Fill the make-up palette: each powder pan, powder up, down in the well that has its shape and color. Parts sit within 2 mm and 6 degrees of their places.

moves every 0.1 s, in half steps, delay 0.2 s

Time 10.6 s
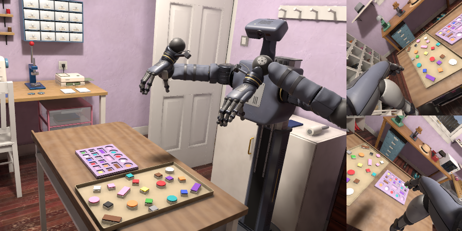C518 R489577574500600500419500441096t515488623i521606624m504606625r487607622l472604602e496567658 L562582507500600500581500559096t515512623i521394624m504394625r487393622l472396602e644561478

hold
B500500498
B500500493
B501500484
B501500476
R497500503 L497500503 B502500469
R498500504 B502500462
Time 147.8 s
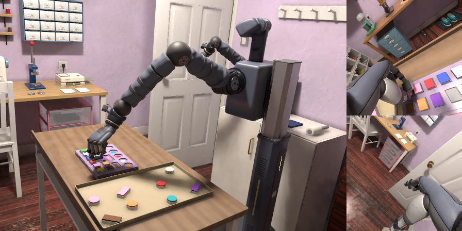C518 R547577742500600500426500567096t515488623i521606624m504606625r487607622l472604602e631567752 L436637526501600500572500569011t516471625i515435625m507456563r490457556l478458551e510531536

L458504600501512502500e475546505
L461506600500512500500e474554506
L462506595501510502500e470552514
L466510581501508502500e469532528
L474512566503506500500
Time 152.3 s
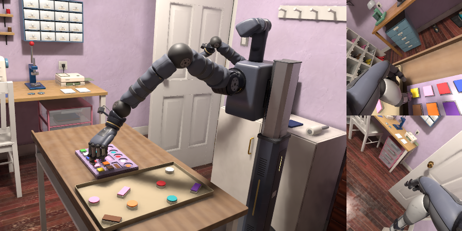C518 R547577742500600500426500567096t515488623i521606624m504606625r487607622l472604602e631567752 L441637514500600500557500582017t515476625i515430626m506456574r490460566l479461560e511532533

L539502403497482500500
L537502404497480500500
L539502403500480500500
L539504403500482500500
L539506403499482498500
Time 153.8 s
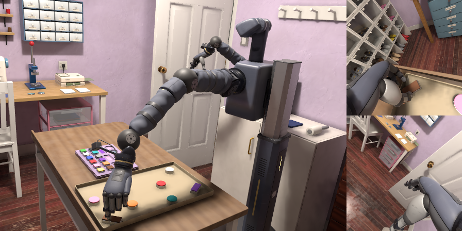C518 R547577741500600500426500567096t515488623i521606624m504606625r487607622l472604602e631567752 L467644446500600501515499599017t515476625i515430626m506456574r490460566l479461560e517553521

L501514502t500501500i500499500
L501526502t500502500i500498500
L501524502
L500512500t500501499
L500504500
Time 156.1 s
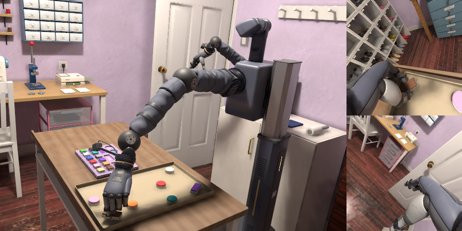C518 R547577741500600500426500567096t515488623i521606624m504606625r487607622l472604602e631567752 L467644448500600500517500599012t515472624i515436625m507456569r490460561l479460555e517551521

L484484599500526500500m500500497r500499498l500499498
L485488601500526500500e472438554
L487490600500526500500m500500497r500499499
L488496601503526500500
L488498601503524500500m500499499r499499499l500499499
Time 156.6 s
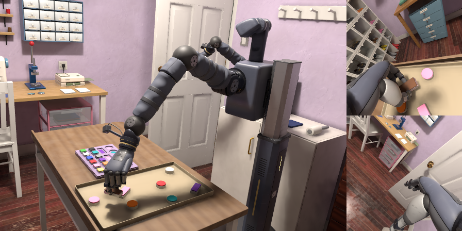C518 R547577741500600500426500567096t515488623i521606624m504606625r487607622l472604602e631567752 L463638472500600499538501592012t515472624i515436625m507456565r490459557l478459552e514532530

L487498600503524500500
L487498597500526500500
L487500597500526500500
L484502599500526500500
L484502599500526500500
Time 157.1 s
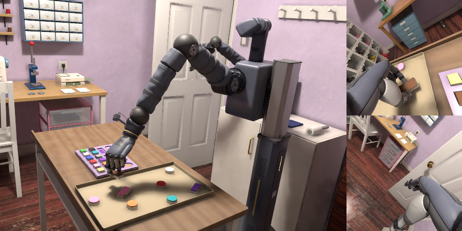C518 R548577741500600500426500567096t515488623i521606624m504606625r487607622l472604602e631567752 L460637499500600500559500581012t515472624i515436625m507455563r490458556l478458551e516523535

L485506598502526499500
L489510596502524499500e493508501
L490512581501520502500e490514501
L492516562501516502500
L496518532502510499500
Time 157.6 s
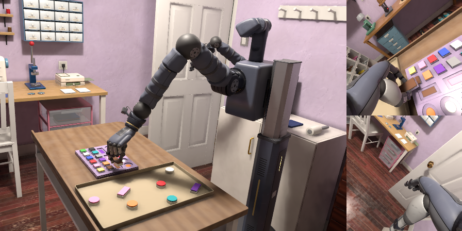C518 R548577742500600500426500567096t515488623i521606624m504606625r487607622l472604602e631567752 L456638526501600499577500564012t515472624i515436625m507455563r490458556l478458551e517523533

L499516508
L500512500
L499506498
hold
hold
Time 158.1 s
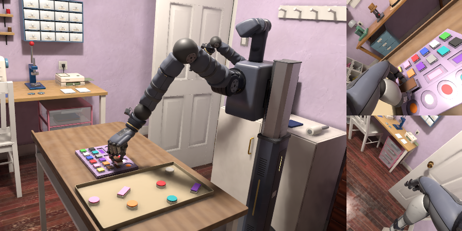C518 R547577741500600500426500567096t515488623i521606624m504606625r487607622l472604602e631567752 L455643534501600500581500558012t515472624i515436625m507455563r490458556l478458551e516527532

hold
L503508500
L501516502500498500500
L501516502
L500510500
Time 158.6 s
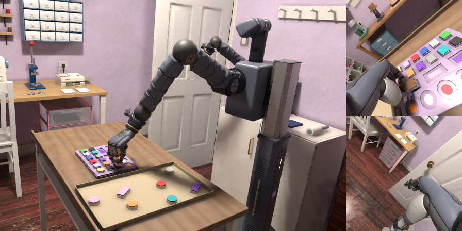C518 R548577742500600500426500567096t515488623i521606624m504606625r487607622l472604602e631567752 L455644534501600500581499558012t515472624i515436625m507455563r490458556l478458551e515528532

L500508500
L500510500
hold
hold
hold
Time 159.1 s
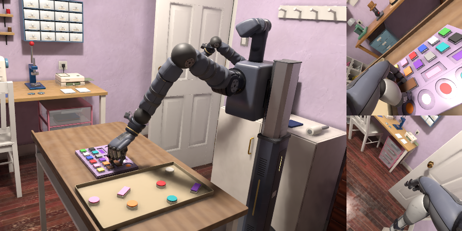C518 R548577742500600500426500567096t515488623i521606624m504606625r487607622l472604602e631567752 L455647535501600500581500559012t515472624i515436625m507455563r490458556l478458551e514532531

Lt501495499i501504499
L500498500t500499500i500500501
Lt500502500i500499500
L500496500t500503500i500498500
L500492500t500504500i500497499
L500486500
L500474500i500497500m500501504r500500503l501502502
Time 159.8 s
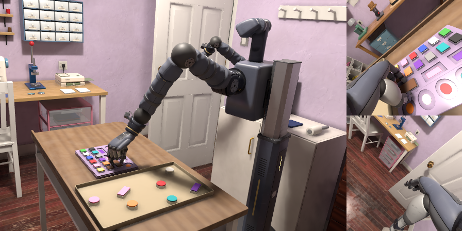C518 R547577742500600500426500567096t515488623i521606624m504606625r487607622l472604602e631567752 L455646534501600500581500559016t515475624i515434625m507455563r490458556l478458551e514531531

L502466499500502500500i500497501m500500506r500501504l501503503
L506468482500512500500m500500506r500502507l501502505
L512476464500524500500m499500506
L518482443501532502500m499501505r500500504
L523488431501536502500m500500502r500500502l500500502
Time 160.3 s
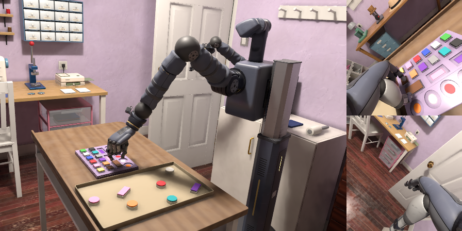C518 R547577742500600500426500567096t515488623i521606624m504606625r487607622l472604602e631567752 L456639531500600500586500551020t515477624i515429626m507456570r490460563l479461556e519524532

L525494427500540500500m500500502r500500502
L524496425500540500500r500500502l500500502
L524498425500538500500
L525502427500538500500l501500502
L525504427500538500500
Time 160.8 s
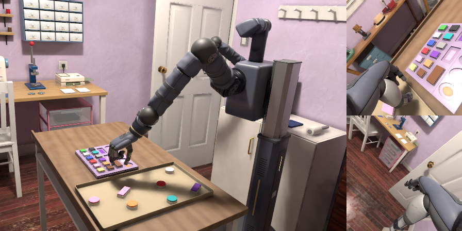C518 R547577742500600500426500567096t515488623i521606624m504606625r487607622l472604602e631567752 L461637513500600500598500521020t515477624i515429626m506456574r490460566l478461558e532525522

L524506425500538500500
L525512427500540500500
L523516431500538500500
L518520446500534500500e513560478
L513522463500528500500e503554485
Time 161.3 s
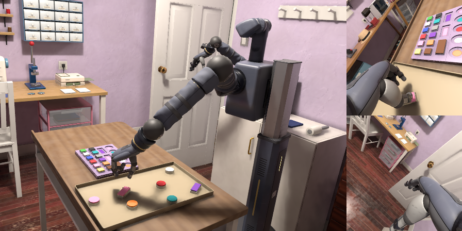C518 R548577742500600500426500567096t515488623i521606624m504606625r487607622l472604602e631567752 L468640491500600500598500481020t515477624i515429626m506456574r490460566l479461560e547541510

L506522482500516500500e496536493
L501516494
L500508500
hold
hold
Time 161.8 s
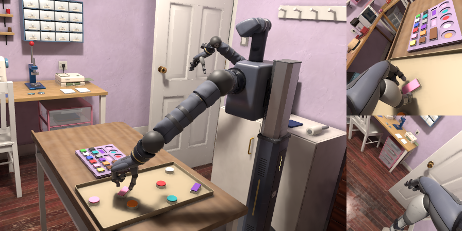C518 R547577741500600500426500567096t515488623i521606624m504606625r487607622l472604602e631567752 L470645486500600500595500468020t515477624i515429626m506456574r490460566l479461560e547550507

hold
L498514501
L496526501
L496522501500502500500
L500512500
hold
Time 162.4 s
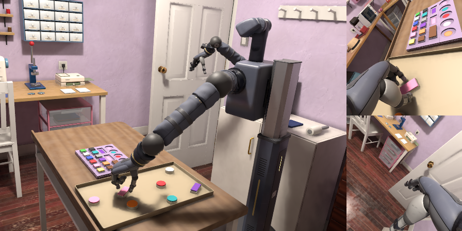C518 R548577742500600500426500567096t515488623i521606624m504606625r487607622l472604602e631567752 L470647486500600500595500469020t515477624i515429626m506456574r490460566l479461560e546552507

hold
L500500500
hold
Lt500496500i500505500
hold
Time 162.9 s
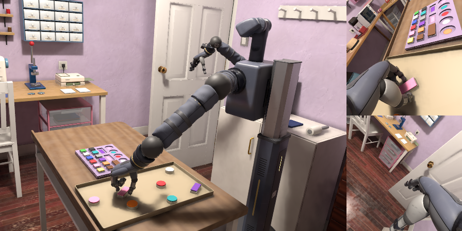C518 R548577742500600500426500567096t515488623i521606624m504606625r487607622l472604602e631567752 L470649486500600500595500468020t515477624i515429626m506456574r490460566l479461560e545553507

Lt500496500i500506500
Lt500496500i500506500
Li500506500
Lt500498500i500503499
Lt500494498i501507497m500500499r500500498l500500498
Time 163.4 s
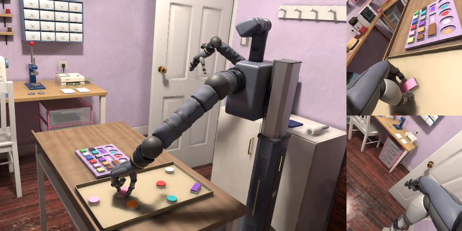C518 R548577742500600500426500567096t515488623i521606624m504606625r487607622l472604602e631567752 L470649486500600500595500468013t515474624i515435626m506456574r490460566l479461560e545553507

Lt501489497i502511496m500500497r500500497
L500498500l501500497
L500484500t501488497m500500497r500500497l501499497
L498468504500498500500m500500497r500500497
L492460522500488500500m500500497r500500497l500500498
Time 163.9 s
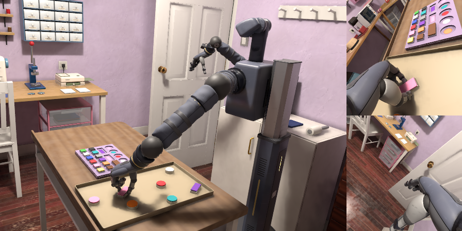C518 R547577741500600500426500567096t515488623i521606624m504606625r487607622l472604602e631567752 L469649486500600500595500468012t515473624i516437625m506456571r490460564l479461558e545553507

L483460545500476500500m500500497r500500497l500500498
L471468571500468500500
L462474586500464500500m500500497r500499497l500499498
L460484596500462500500
L459488597500460500500m500500497r500499498l500499498
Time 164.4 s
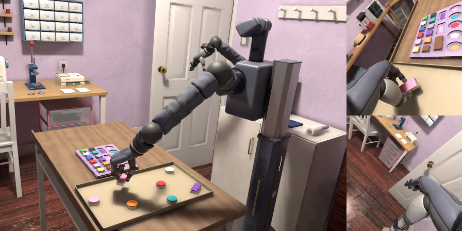C518 R548577741500600500426500567096t515488623i521606624m504606625r487607622l472604602e631567752 L466640495500600500599500483012t515473624i516437625m506456567r490460560l479460554e545540510

L460492596500462500500
L460496593500462500500
L460500593500462500500m500499499r500499499l500499499
L460502596500462500500e414476587
L459504597500462500500e419486591
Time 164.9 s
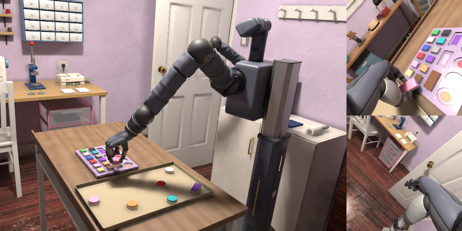C518 R547577742500600500426500567096t515488623i521606624m504606625r487607622l472604602e631567752 L455637521500600500598500519012t515473624i516437625m506456564r490459557l478459552e526525526

L460508596500462500500r499499499e427498584
L468514584500466500500e441510567
L476516565500472500500
L485518536501484502500
L495516512
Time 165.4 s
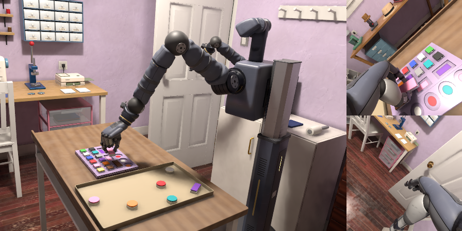C518 R547577742500600500426500567096t515488623i521606624m504606625r487607622l472604602e631567752 L445639546500600500585500552012t515473624i516437625m506455563r490458556l478458551e506522548

L500510500
L500506497
L500502500500500500500
hold
L500500500
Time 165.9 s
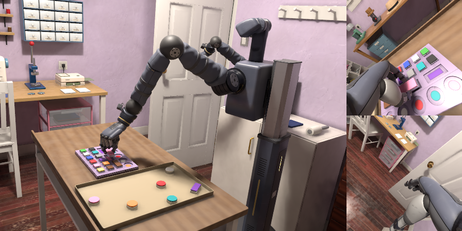C518 R547577741500600500426500567096t515488623i521606624m504606625r487607622l472604602e631567752 L443643551500600500581500558012t515473624i516437625m506455563r489457556l478458551e503526549

hold
hold
L500506500500498500500
L500514500500496500500
L499516498
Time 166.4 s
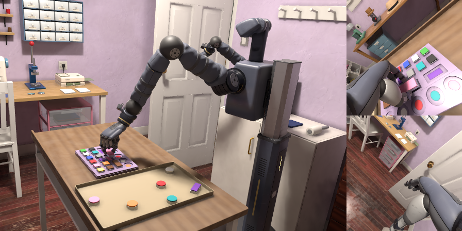C518 R547577741500600500426500567096t515488623i521606624m504606625r487607622l472604602e631567752 L443643551500600500581500558012t515473624i516437625m506455563r489457556l478458551e502527549

L499512498
L500510500
L501510502
hold
hold
